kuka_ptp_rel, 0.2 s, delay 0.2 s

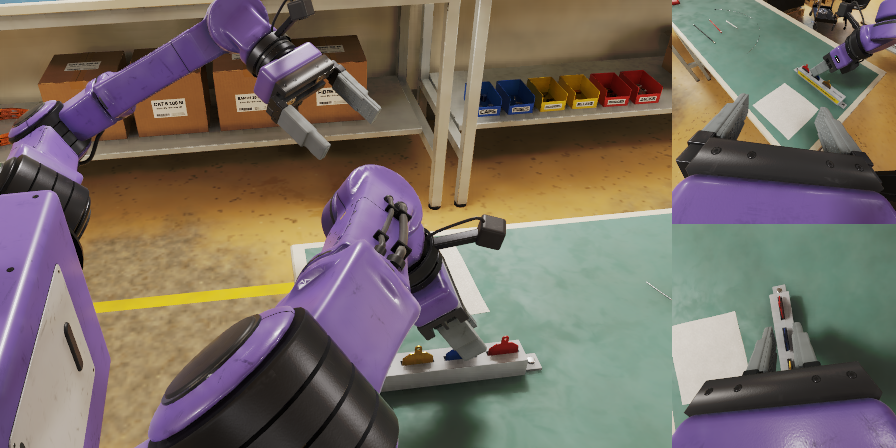R joints 127 -3 63 89 76 75 69, 527 90 61, 52 -2 -85, -3 -100 0, 26. L joints 137 110 71 121 100 79 -59, 440 356 187, 60 -64 -48, -76 -65 -8, 94. Torso joints 627. Camera 309 -398 605, 12 79 -60, 99 -16 -2

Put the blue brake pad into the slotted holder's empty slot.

R: PTP_REL {A1 -0.07, A2 0.10, A3 -0.09, A4 0.18, A5 -0.12, A6 -0.12, A7 0.16}
R: GRIP(14.7)
